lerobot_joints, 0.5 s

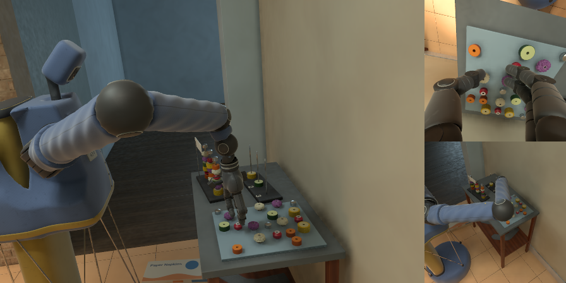R joints 123 48 -126 120 -69 9 59, 680 -296 112, 8 1 -100, -15 99 -1, 40, tips 0 -32 177, 15 31 178, -15 30 178. Torso joints 613. Base. Camera 556 -1370 736, 5 95 -31, 99 -8 -9
{"j1.pos": 123.3, "j2.pos": 48.1, "j3.pos": -125.9, "j4.pos": 120.3, "j5.pos": -68.6, "j6.pos": 9.1, "j7.pos": 59.3, "grip.pos": 26, "thumb_x.pos": 0.0, "thumb_y.pos": -32.1, "thumb_z.pos": 177.1, "index_x.pos": 15.2, "index_y.pos": 30.6, "index_z.pos": 178.1, "middle_x.pos": -15.2, "middle_y.pos": 30.4, "middle_z.pos": 178.0, "t1.pos": 612.8, "forward.pos": 0.0, "left.pos": 0.0, "turn_left.pos": 0.0}

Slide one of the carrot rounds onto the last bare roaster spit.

{"j1.pos": 124.0, "j2.pos": 55.0, "j3.pos": -128.9, "j4.pos": 120.9, "j5.pos": -70.0, "j6.pos": 7.5, "j7.pos": 52.7, "grip.pos": 26, "thumb_x.pos": 0.0, "thumb_y.pos": -32.0, "thumb_z.pos": 177.1, "index_x.pos": 15.2, "index_y.pos": 30.3, "index_z.pos": 178.2, "middle_x.pos": -15.2, "middle_y.pos": 29.7, "middle_z.pos": 178.0, "t1.pos": 612.8, "forward.pos": 0.0, "left.pos": 0.1, "turn_left.pos": 0.0}
